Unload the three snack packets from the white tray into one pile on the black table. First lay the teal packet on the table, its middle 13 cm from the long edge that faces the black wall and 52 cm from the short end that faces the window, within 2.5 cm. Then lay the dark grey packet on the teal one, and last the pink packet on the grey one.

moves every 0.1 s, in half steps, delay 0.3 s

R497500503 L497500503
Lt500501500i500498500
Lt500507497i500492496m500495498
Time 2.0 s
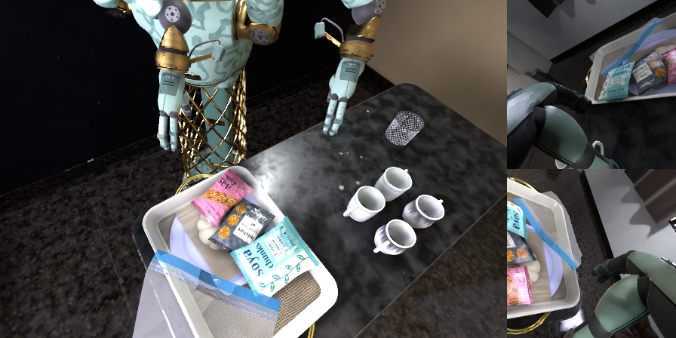C556 R468601341500600500479500402080t513490603i518589604m503590605e422538383 L548596352500600500521500598081t513510603i518411604m503411605e511524382

Lt500513493i500486493m500489494
Lt499516490i500482488m500483489
Lt499514489i500486489
Lt499509492i500491492m500491493
Li500494493m500494495
Li500497497
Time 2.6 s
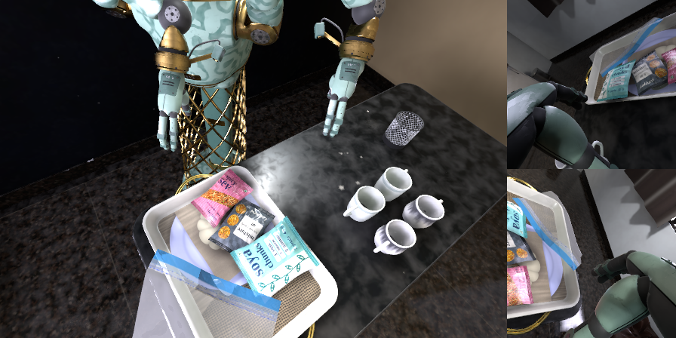C556 R468601341500600500479500402080t513490603i518589604m503590605e422538383 L548596352500600500521500598081t512522597i518399598m503400599e511524382

Lt501501499m500498498
L499500502
L501508498503500500500
L504524493507498498500e516506490
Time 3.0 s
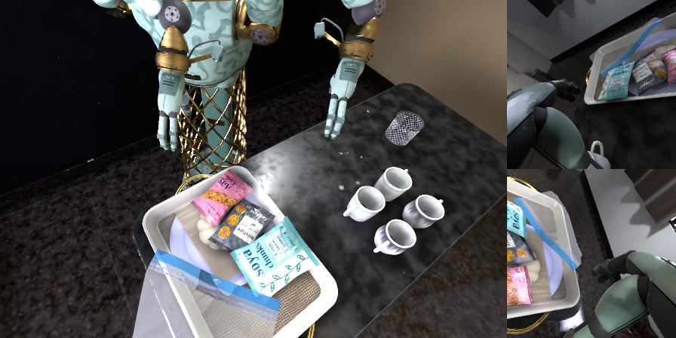C556 R468601341500600500479500402080t513490603i518589604m503590605e422538383 L548596352500600500521500598081t512531589i518389590m503389591e511524382

L504538485511496499500e525506489
L502550478513496497500e531510484
L499562470515496494500e537514481
L493568461515496494500e542518480
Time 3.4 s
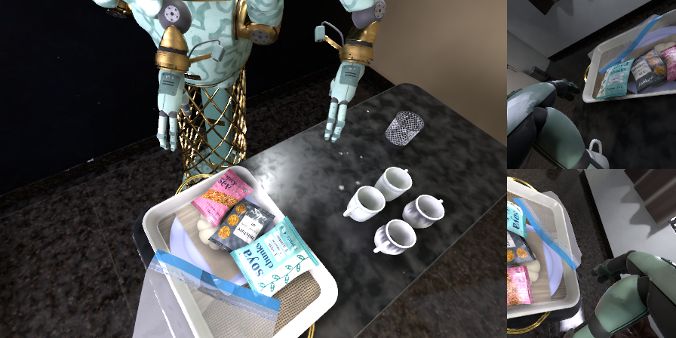C556 R468601341500600500479500402080t513490603i518589604m503590605e422538383 L549600350500600504520496598081t512531589i518389590m503389591e514525381

L487568453511494493500e548522480
L478566445505490494500e549526481
L467558439499486494500e552528484
L459544433494484495500e551532485
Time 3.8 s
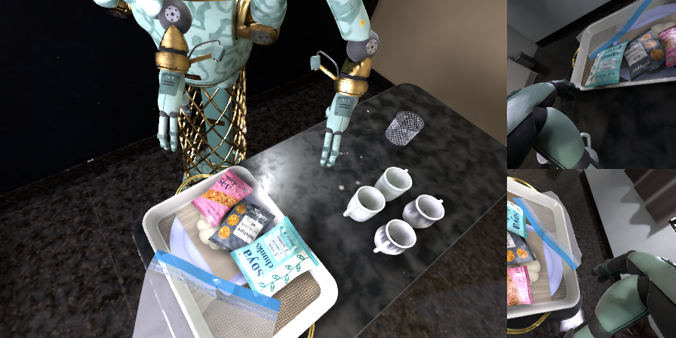C556 R468601341500600500479500402080t513490603i518589604m503590605e422538383 L549614343503599516516484597081t512531589i518389590m503389591e523529377

L453528431490480497500e551534488
L453510431487476500500e550536489
L457494436485472503500e548536493
L463482444483470504500e543534494
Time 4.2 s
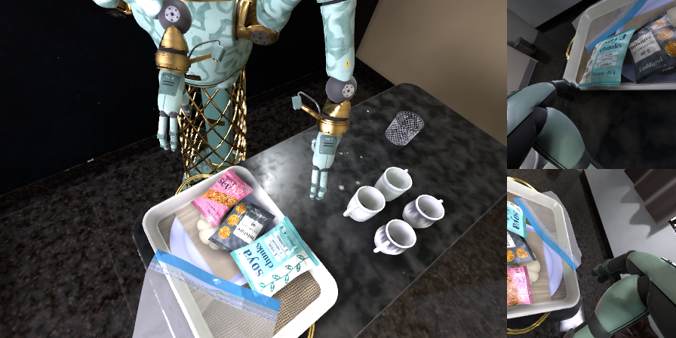C556 R468601341500600500479500402080t513490603i518589604m503590605e422538383 L541626329505599516505484599081t512531589i518389590m503389591e533535374

L473472452482470506500e537532496
L482468462486470507500e530530499
L488470474489474507500e524526499
L493476484491480505500e518520497
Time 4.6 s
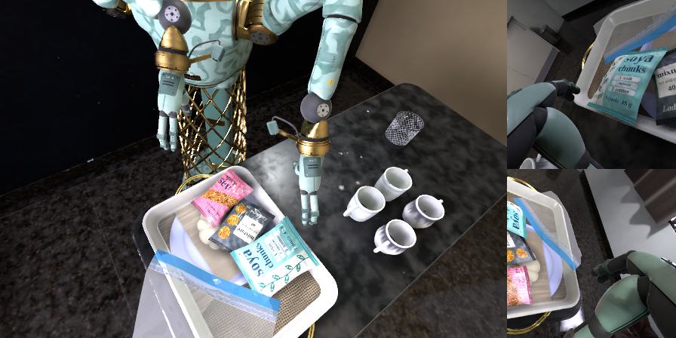C556 R468601341500600500479500402080t513490603i518589604m503590605e422538383 L533624314501600506484494599081t512531589i518389590m503389591e542541373

L498482490495486503500e511514496
Le505510497
L497498503499498502500
hold
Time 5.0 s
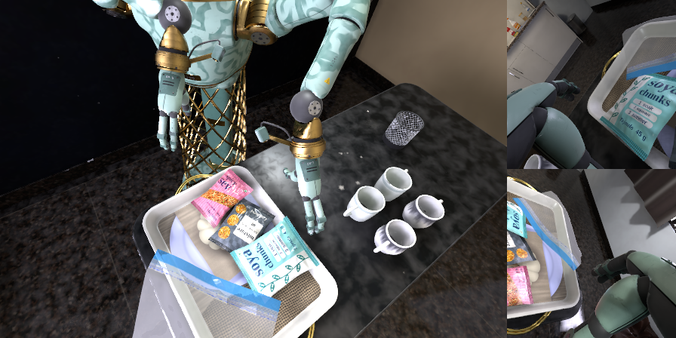C556 R468601341500600500479500402080t513490603i518589604m503590605e422538383 L531618308496600499467500594081t512531589i518389590m503389591e546545374

L497498503498500499500
hold
L497500503
L494502498
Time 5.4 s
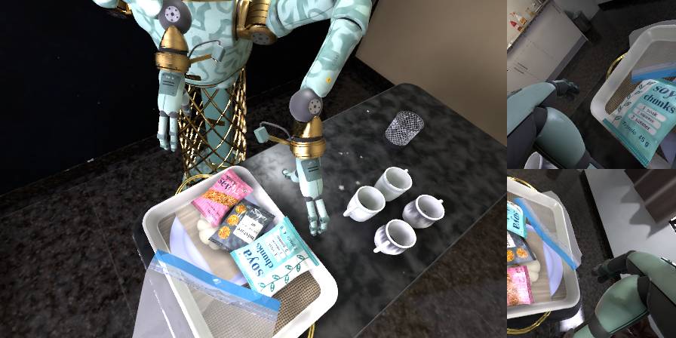C556 R468601341500600500479500402080t513490603i518589604m503590605e422538383 L530618308495600498465500594081t512531589i518389590m503389591e547545374

L488502490498504499500e496512483
L478502482498506496500e495520478
L472504474497506495500e491528470
L464508468494504495500e488534464
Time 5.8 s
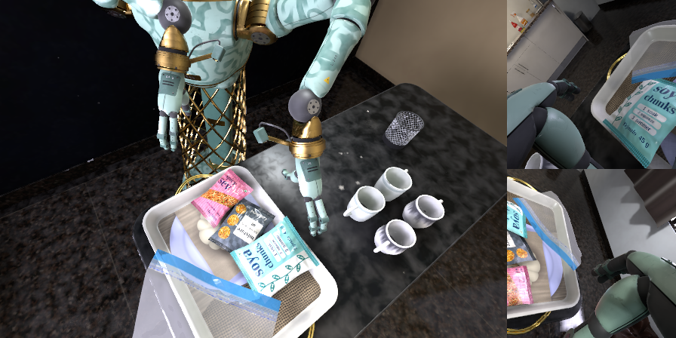C556 R468601341500600500479500402080t513490603i518589604m503590605e422538383 L530618307496600498466501594081t512531589i518389590m503389591e546546373

L461510465494504498500e486540463
L462512464496502499500e486548463
L467514465494498501500e488554464
L474520468495492503500e490558468
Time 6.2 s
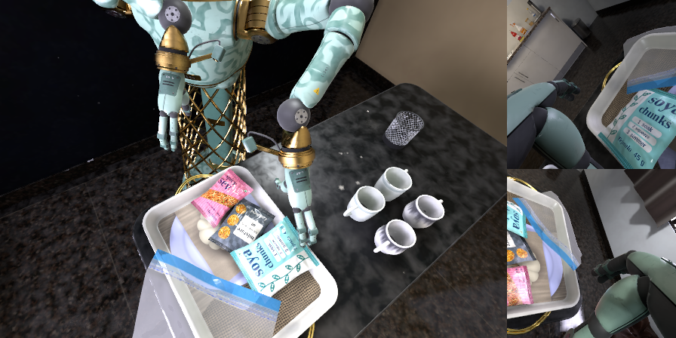C556 R468601341500600500479500402080t513490603i518589604m503590605e422538383 L523619300499600495469504595081t512531589i518389590m503389591e544552366

L483524473496486505500e490560474
L495526481498484506500e492562478
L506528487502480507500e493562484
L515530494503478505500e493552489
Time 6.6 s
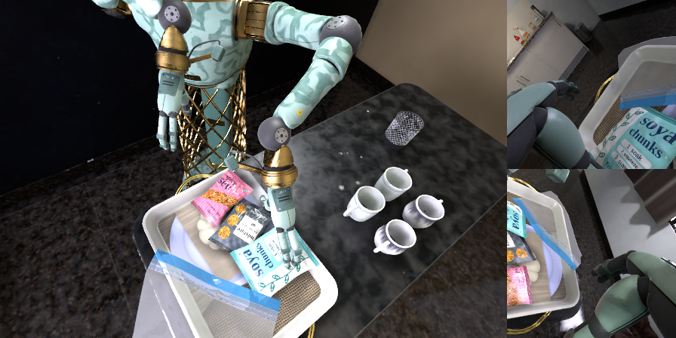C556 R468601341500600500479500402080t513490603i518589604m503590605e422538383 L518623293499600493467506594081t512531589i518389590m503389591e542561361

L518530500505480504500e495546493
Re503504497 L520526504505482504500e495538496
L518520507503486503500e495530496
L511512506502492501500e497520500
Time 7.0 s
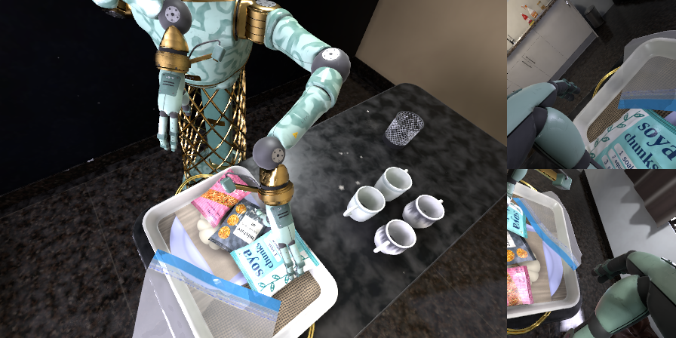C556 R468601341500600500479500402080t513490603i518589604m503590605e422538383 L519630289496600494452503588081t512531589i518389590m503389591e541575358

L505506504502496501500
hold
hold
hold
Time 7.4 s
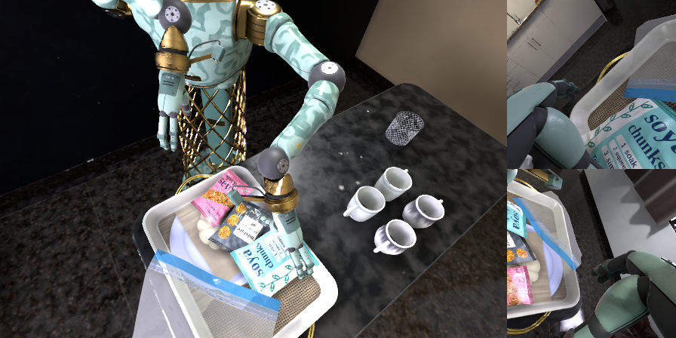C556 R468601341500600500479500402080t513490603i518589604m503590605e423537383 L523634289494600496444500583081t512531589i518389590m503389591e541579358

hold
L499498504
L498496506
L496496507
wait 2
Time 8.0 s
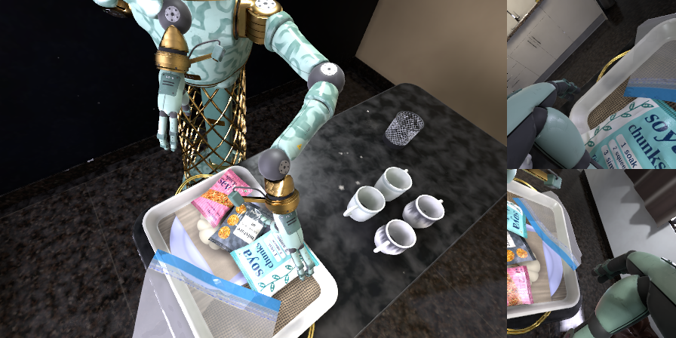C556 R468601341500600500479500402080t513490603i518589604m503590605e423537383 L523634289494600497444499583081t512531589i518389590m503389591e541579358

L499504504t500499501i500503502m500501501
L500522500500500503500
L498544496501500506500t500496503i500505503m500502501
L499558494501502508500t500499500i500502501m500501500
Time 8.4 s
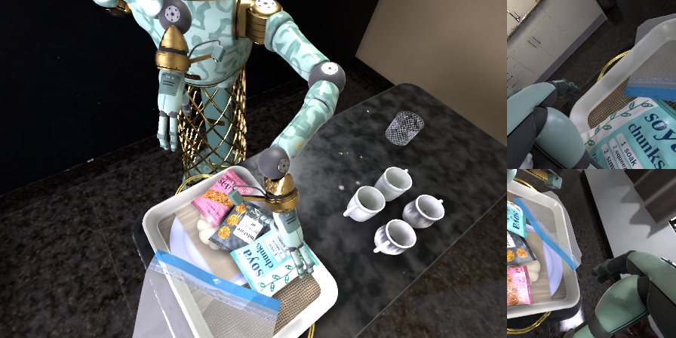C556 R468601341500600500479500402080t513490603i518589604m503590605e423537383 L523634289494600497444499583081t512531589i518389590m503389591e542579358

L499564494501502511500t500497502i500503502m500502501
L500562497501500508500t500501500i500499500m500500501
L497556500501500506500t500498502i500501501m500501501
L497544503t500501500i500498499
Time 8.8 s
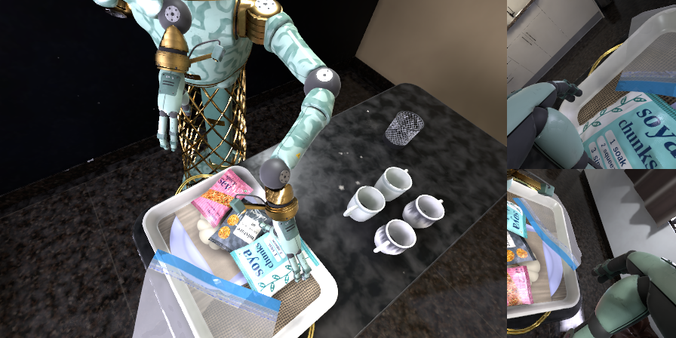C556 R468601341500600500479500402080t513490603i518589604m503590605e423537383 L523642288490599498444496583081t513529591i518394593m503391592e540582357

L499532504498500499500
L496522507498500493500
L495512509497500487500
L494506508497500487500
